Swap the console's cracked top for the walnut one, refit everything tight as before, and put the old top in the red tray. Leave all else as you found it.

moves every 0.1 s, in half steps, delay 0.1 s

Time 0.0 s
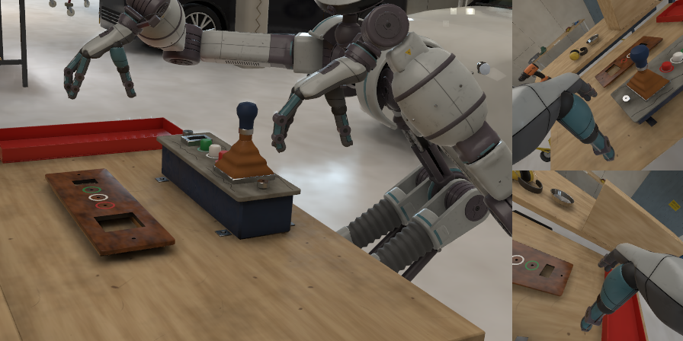C519 R409603691501600500404501470119t521486652i530630654m506630655e448588807 L532599591501600500595499530119t521513652i530370654m506370654e636623582

hold
R500494500e501488501 L500494500
R500478500e505464507 L501480501e494488500
R501460501e507440510 L501464501e490476499
R503448500499500501500e509432508 L503452500e491464498
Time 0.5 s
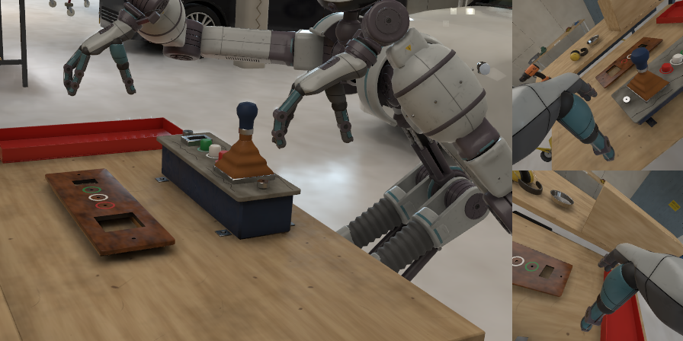C519 R409598691501600500404501470119t521486652i530630654m506630655e449581808 L532594591500600500595500530119t521513652i530370654m506370654e635620582

R501444501e509432505 L503446500500500500500e493454496
R500448500e509438502 L500448500e494456497
R500456500e509444502 L497454500e496458499
R497462500e509448502 L497460500e497460500
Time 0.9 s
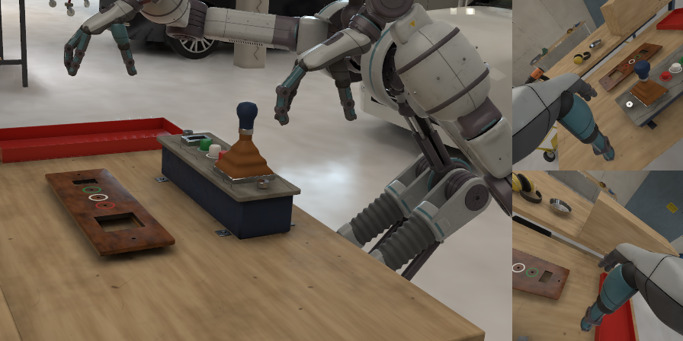C519 R410588691500600500404500470119t521486652i530630654m506630655e450570808 L533584591500600500595500530119t521513652i530370654m506370654e634612581

R497472500e507452504 L499468499e497468503
R500488500501500499500e504468504 L500484500e497486503
Le497498503
L499502499
